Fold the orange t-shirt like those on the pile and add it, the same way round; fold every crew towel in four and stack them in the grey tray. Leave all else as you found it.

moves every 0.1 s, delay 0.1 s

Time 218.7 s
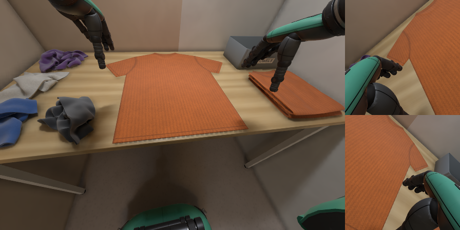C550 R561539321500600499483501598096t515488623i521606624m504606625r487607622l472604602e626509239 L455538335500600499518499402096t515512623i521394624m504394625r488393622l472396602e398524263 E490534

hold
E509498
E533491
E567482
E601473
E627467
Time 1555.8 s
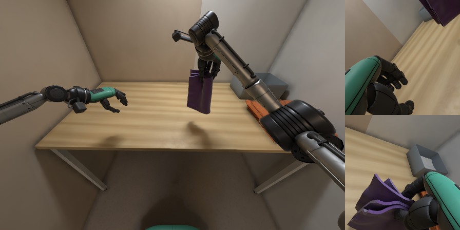C541 R535555375504600506557493582004t514535625i522554626m510555626r488546620l473549609e571549296 L441582355524593528440537430030t515476624i521430625m504431625r488430622l472429609e378546250 E500534

hold
hold
hold
hold
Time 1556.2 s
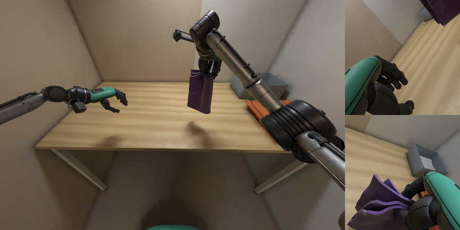C541 R536555375504600506557493582004t514535625i522554626m510555626r488546620l473549609e571549296 L441582355524593528440537430030t515476624i521430625m504431625r488430622l472429609e378546250 E500534

hold
hold
hold
hold
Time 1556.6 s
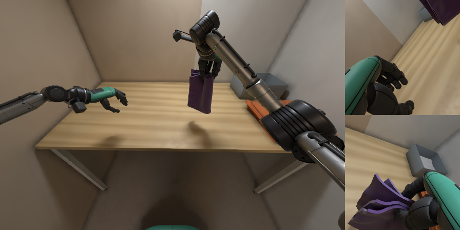C541 R536555375504600506557493582004t514535625i522554626m510555626r488546620l473549609e571549296 L441582355524593528440537430030t515476624i521430625m504431625r488430622l472429609e378546250 E500534

hold
hold
hold
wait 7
B501498501
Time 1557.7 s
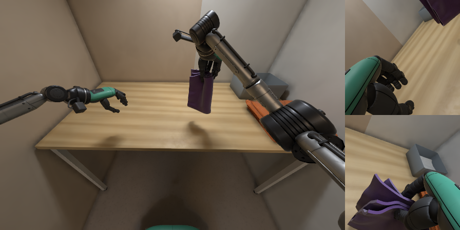C541 R536555375504600506557493582004t514535625i522554626m510555626r488546620l473549609e571549296 L441582355524593528440537430030t515476624i521430625m504431625r488430622l472429609e378546250 E500534

B503492504
B507484508
B511476513
B515467517
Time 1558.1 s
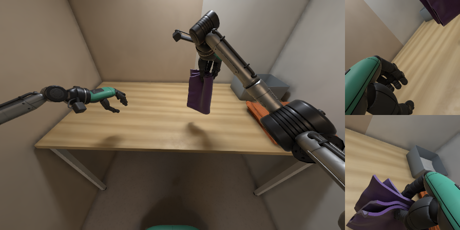C541 R536555375504600506557492582004t514535625i522554626m510555626r488546620l473549609e572550297 L442582355525593529440538430030t515476624i521430625m504431625r488430622l472429609e379547250 E500534

B518459521
B522453525
B525447529
B527442531
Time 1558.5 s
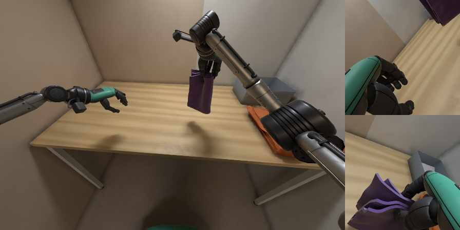C541 R536555375504600506557492582004t514535625i522554626m510555626r488546620l473549609e569550295 L441582355525593529440538430030t515476624i521430625m504431625r488430622l472429609e376547250 E500534

B529438533
B531436534
B532433535
B531433535
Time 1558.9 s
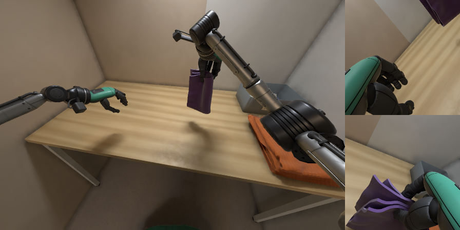C541 R536555375504600506557493582004t514535625i522554626m510555626r488545620l473549609e568550294 L441582355524593528440538430030t515476624i521430625m504431625r488430622l472429609e375547250 E500534

B531434535
B530436534
B529439533
B527443530
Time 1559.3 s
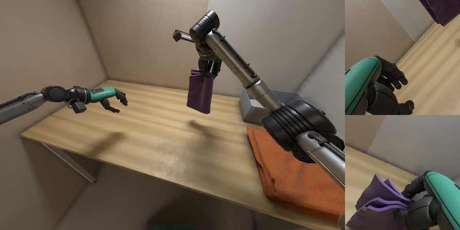C541 R536555375504600506557493582004t515535625i522554626m510555626r488545620l473549609e568549294 L441582355524593528440537430030t515476624i521430625m504431625r488430622l472429609e375546250 E500534

B524449527
B521455524
B517462521
B514469516
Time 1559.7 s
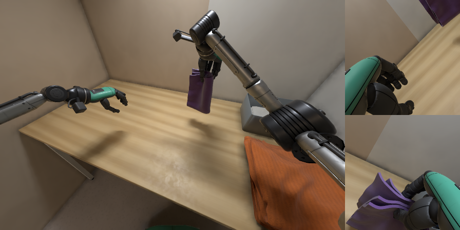C541 R536555375504600506557493582004t515535625i522554626m510555626r488545620l473549609e569549295 L441582355524593528440537430030t515476624i521430625m504431625r488430622l472429609e375546249 E500534

B510477512
B506486507
hold
hold
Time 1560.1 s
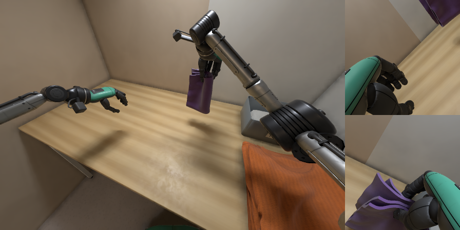C541 R535555375504600506557493582004t515535625i522554626m510555626r488545620l473549609e570549296 L441582355524593528440537429030t515476624i521430625m504431625r488430622l472429609e377546249 E500534

hold
hold
hold
hold
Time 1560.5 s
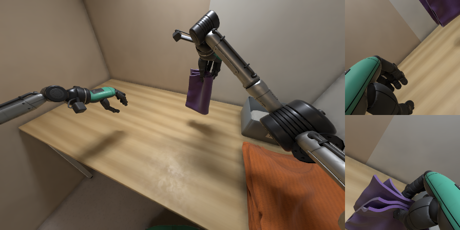C541 R536555375504600506557493582004t515535625i522554626m510555626r488545620l473549609e571549296 L441582355525593528440538430030t515476624i521430625m504431625r488430622l472429609e378546250 E500534

hold
hold
hold
E498500
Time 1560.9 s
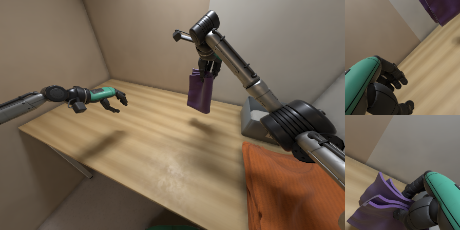C541 R536555375504600506557493582004t515535625i522554626m510555626r488545620l473549609e571549296 L441582355524593528440537430030t515476624i521430625m504431625r488430622l472429609e378546250 E500534

E484501
E456501
E421502
E391503
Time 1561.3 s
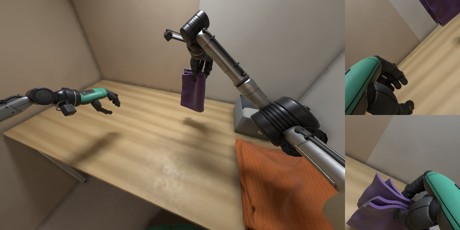C542 R528555376503600506552493585004t515535625i522554626m510555626r488545620l473549609e567549300 L435582351523593530444537426030t515476624i521430625m504431625r488430622l472429609e377546243 E497535

E375503
E378503
E399503
E434502
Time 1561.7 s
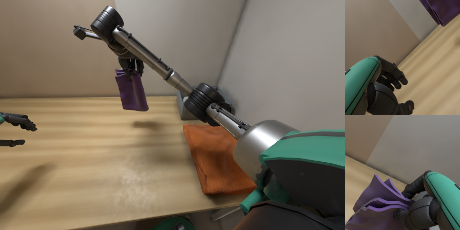C541 R449555370500600507503493600004t515535625i522554626m510555626r488545620l473549609e522550323 L382582302505593537488537408030t515476624i521430625m504431625r488430622l472429609e386547179 E467535

hold
hold
hold
hold
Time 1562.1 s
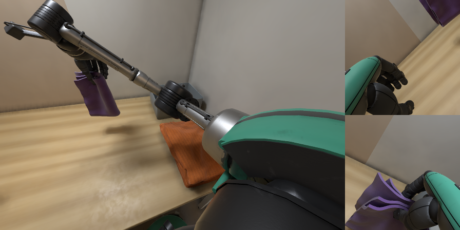C541 R426555359499600507486493599004t515535625i522554626m510555626r488545620l473549609e505550325 L371582280499593537504537407030t515476624i521430625m504431625r488430622l472429609e395547160 E457536

hold
hold
hold
hold
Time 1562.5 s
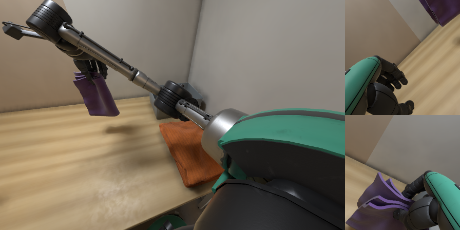C540 R426555359499600507486493599004t515535625i522554626m510555626r488545620l473549609e505550325 L371582280499593537504537407030t515476624i521430625m504431625r488430622l472429609e396547160 E457536

hold
hold
hold
hold
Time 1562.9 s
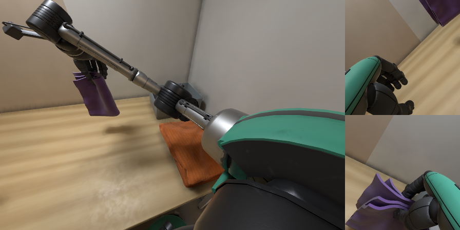C540 R426555359499600507486493599004t515535625i522554626m510555626r488545620l473549609e505550325 L371582280499593537504537407030t515476624i521430625m504431625r488430622l472429609e396547160 E457536

hold
hold
hold
hold
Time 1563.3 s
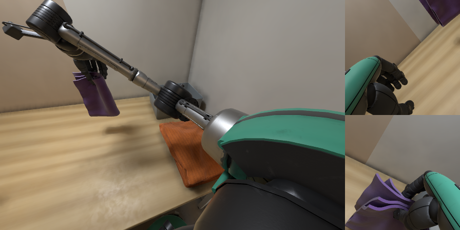C540 R426555359499600507486493599004t515535625i522554626m510555626r488545620l473549609e505550325 L371582280499593537504537407030t515476624i521430625m504431625r488430622l472429609e396547160 E457536

hold
hold
hold
hold
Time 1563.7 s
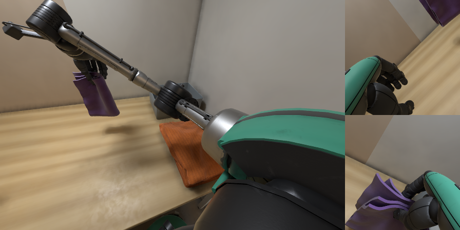C540 R426555359499600507486493599004t515535625i522554626m510555626r488545620l473549609e505550325 L371582280499593537504537407030t515476624i521430625m504431625r488430622l472429609e396547160 E457536

hold
hold
hold
hold
hold
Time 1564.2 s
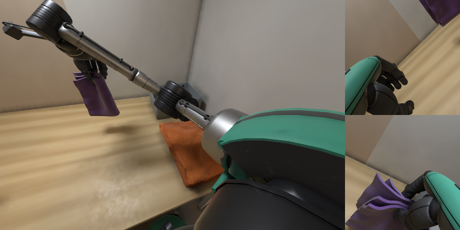C540 R426555359499600507486493599004t515535625i522554626m510555626r488545620l473549609e505550325 L371582280499593537504537407030t515476624i521430625m504431625r488430622l472429609e396547160 E457536

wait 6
R501499501
R502498502500501500500
R503497503499503500500
R505496504499504501500
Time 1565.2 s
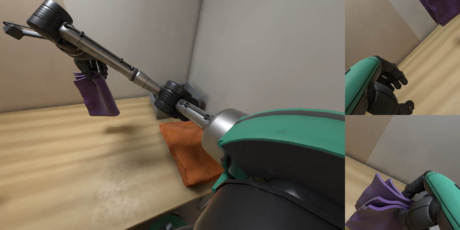C540 R426555359499600507486493599004t515535625i522554626m510555626r488545620l473549609e505550325 L371582280499593537504537407030t515476624i521430625m504431625r488430622l472429609e396547160 E457536

R507495507499505501500
R509494509499506501500
R510493511499508501500
R512492512499509501500
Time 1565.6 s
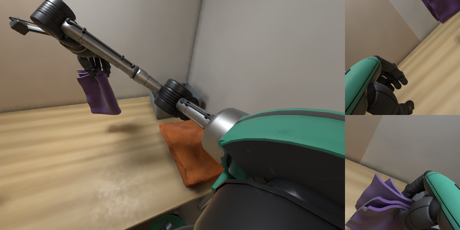C540 R429553362498600506493494600004t515535625i522554626m510555626r488545620l473549609e506548326 L371582280499593537504537407030t515476624i521430625m504431625r488430622l472429609e396547160 E457536

R514491515499510501500
R517490516498512501500
R519490518498513501500e505487505
R521490520498514501500e512479509
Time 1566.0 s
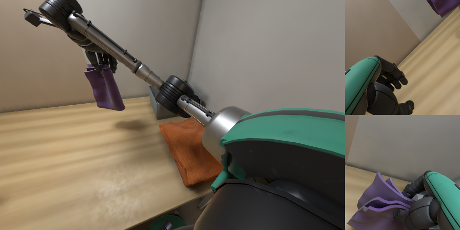C540 R434550368497600504508496600004t514535625i522554626m510555626r488545620l473549609e506546327 L371582280499593537504537407030t515476624i521430625m504431625r488430622l472429609e396547160 E457536

R523491521498515502500e517473511
R524491521498516502500e517473509
R525491521498515502500e515477507
R526492521498514502500e514482506
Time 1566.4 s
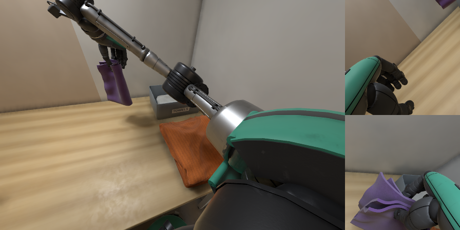C540 R443546376495600503529499596004t514535625i522554626m510555626r488545620l473549609e512537330 L371582280499593537504538407030t515476624i521430625m504431625r488430622l472429609e396547160 E457536

R526493521499514502500e512484505
R526493521500514502500e513488503
R527494521500514502500e511489503
R528494521499514502500e510490502
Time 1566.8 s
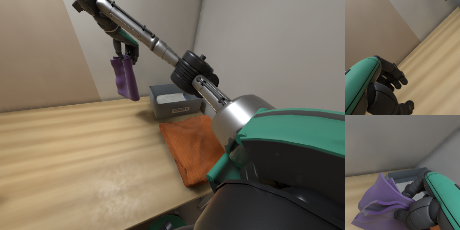C541 R454544385493600503547501588004t513535624i522554626m510556626r488546620l473549609e518530332 L371582280499593537504537407030t515476624i521430625m504431625r488430622l472429609e396547160 E457536

R528495521499514502500e508490502
R528495520499514502500e509491501
R529496519500514502500e509491502
R529498518500513502500e510494502
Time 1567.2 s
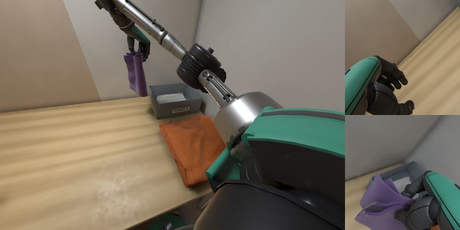C541 R465541394491600503564504577004t513536624i522554626m510556626r488546620l473549609e521526333 L371582280499593537504537407030t515476624i521430625m504431625r488430622l472429609e396547160 E457536

R530499518500512501500e511495501
R530500517500510500500e509498502
R530500516501509500500
R530502516501508500500
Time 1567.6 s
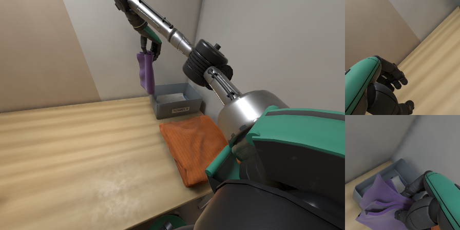C541 R475541401490599504575505566004t512536624i522554626m510556626r488546620l473549609e525524334 L371582280499593537504537407030t515476624i521430625m504431625r488430622l472429609e396547160 E457536

R531502516500508499500
R531502516500508499500
R530502515501509499500
R530502515501509500500
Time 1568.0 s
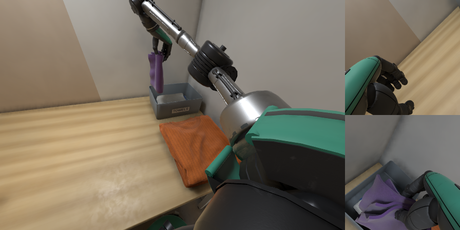C540 R489542408491599506583504556004t512536624i522554626m510556626r488546621l473549609e529524335 L371583280499593537504537407030t515476624i521430625m504431625r488430622l472429609e396547160 E457536

R530503514501507499500
R531504514501506499500
R530506513502505498500
R529507513502504498500
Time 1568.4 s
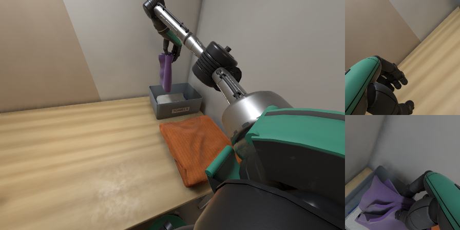C540 R502544414493599508588502547004t512536624i522554626m510556626r488547621l473549609e533525336 L371583280499593537504537407030t515476624i521430625m504431625r488430622l472429609e396547160 E457536

R526508511502503497500
R524508510502502497500
R521507509502502498500
R519507508501502499500t510544475
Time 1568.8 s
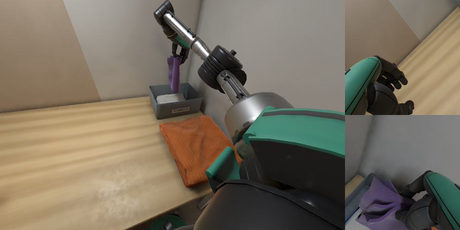C541 R513547419497599511590498543004t511536624i522554626m510556627r487547621l473549609e538527336 L371582280499593537504537407030t515476624i521430625m504431625r488430622l472429609e396547160 E457536

R516507506501502499500e510499500
R514506505501502499500e508500500
R511504504501501499500
R508503503501501499500
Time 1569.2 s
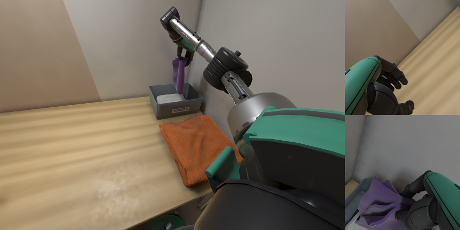C541 R519550422499599512591496541004t511536624i522554626m510556627r487547621l473549609e542527337 L371582280499593537504537407030t515476624i521430625m504431625r488430622l472429609e396547160 E457536

R506503502
R504501501
hold
hold
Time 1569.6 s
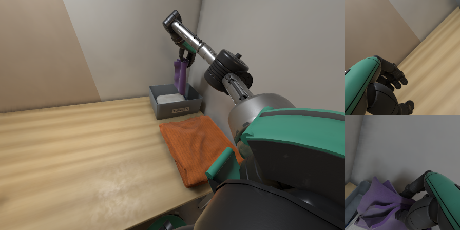C540 R522551424500599513591495540004t511536624i522554626m510556627r487547621l473549609e543529337 L371583280499593537504537407030t515476624i521430625m504431625r488430622l472429609e395547160 E457536

hold
hold
hold
hold
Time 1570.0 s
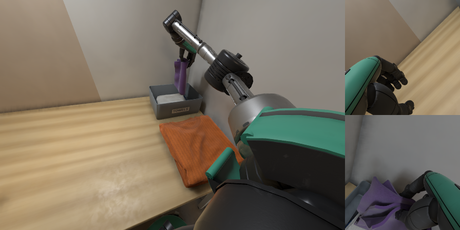C540 R522551424500599513591495540004t511536624i522554626m510556627r487547621l473549609e543529337 L371583280499593537504537407030t515476624i521430625m504431625r488430622l472429609e396547160 E457536

hold
hold
hold
R501500500
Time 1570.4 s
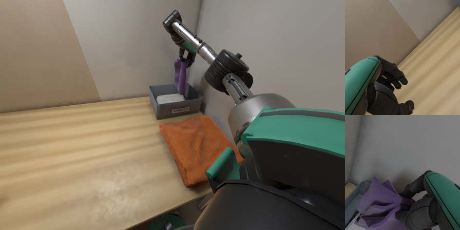C540 R522551424500599513591495540004t511536624i522554626m510556627r487547621l473549609e543529337 L371583280499593537504537407030t515476624i521430625m504431625r488430622l472429609e395547160 E457536

hold
R502500501
R503500501
R504501501501500499500
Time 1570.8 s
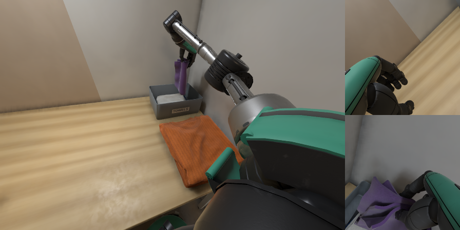C540 R523552424500599513591495540004t511536624i522554626m510556627r487547621l473549609e543529337 L371583280499593537504537407030t515476624i521430625m504431625r488430622l472429609e395547160 E457536

R505502502
R506503502501501499500
R507503502500501499500
R507504502500500498500
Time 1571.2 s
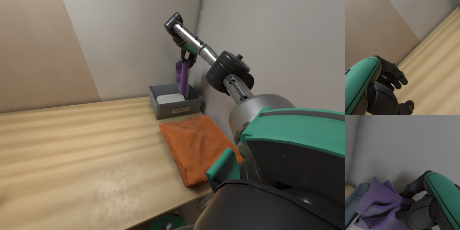C540 R525553425501599514591493540004t511536624i522554626m510556627r487547621l473549609e544529337 L371583280499593537504537407030t515476624i521430625m504431625r488430622l472429609e395547160 E457536

R508504503501500498500
R508505503501501498500
R509506503501501498500
R509508503501500498500
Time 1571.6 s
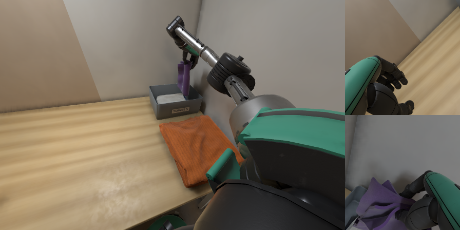C540 R528555426504599515591490539004t511536624i522554626m510556627r487547621l473549609e545530337 L371583280499593537504537407030t515476624i521430625m504431625r488430622l472429609e395547160 E457536

R509508504502500497500
R510509504
R510511503501501497500
R510512503
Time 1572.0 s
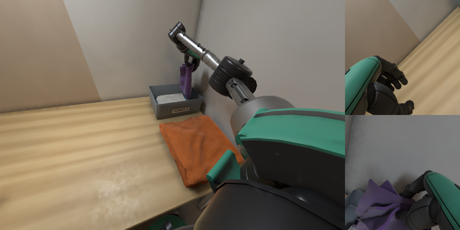C540 R532558428507598517591487539004t511536624i522554626m510557627r487547621l473549609e547532337 L371583280499593537504537407030t515476624i521430625m504431625r488430622l472429609e395547160 E457536

R508513503501500498500
R506514502501500498500
R503515501501501498500
R501514500501501498500
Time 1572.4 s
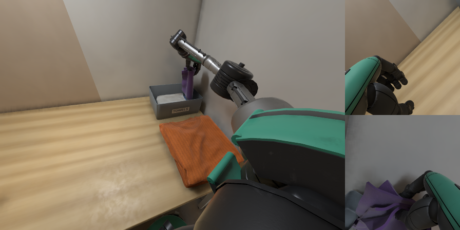C540 R535564429511598518591483539004t511536624i522554626m510557627r487547621l473549609e549535337 L371583280499593537504537407030t515476624i521430625m504431625r488430622l472429609e395547160 E457536

R499512499
R494508497501500499500
R488505496
R484503494500500500500
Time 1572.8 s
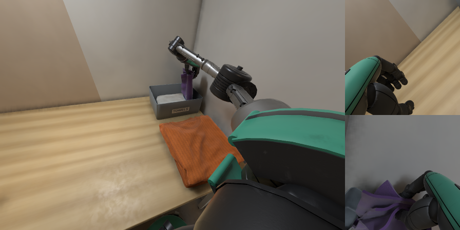C540 R534569428513597519591481538004t511536624i522554626m510557627r487547621l473549609e550537337 L371583280499593537504537407030t515476624i521430625m504431625r488430622l472429609e395547160 E457536

R483503494
R485505494499500500500
R486506495
R487507495499500499500
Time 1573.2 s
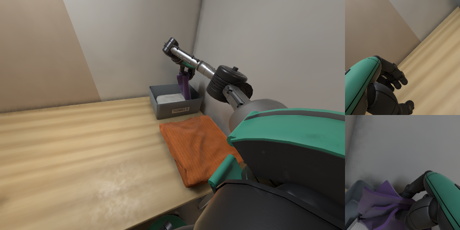C540 R528571426513597518591481538004t511536624i522554626m510557627r487547621l473549609e547538337 L371583280499593537504537407030t515476624i521430625m504431625r488430622l472429609e396547160 E457536

R487508495499500499500
R488508495e493501501
R488508495499500500500e493500501
R488509495e493501501
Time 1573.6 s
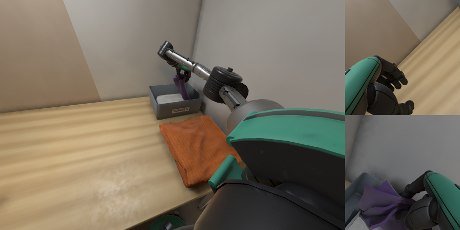C540 R522574424514598517590480538004t511536624i522554626m510557627r487547621l473549609e544539337 L371583280499593537504537407030t515476624i521430625m504431625r488430622l472429609e396547160 E457536

R488510496499500500500
R489510496
R490510496499500500500
R490511495
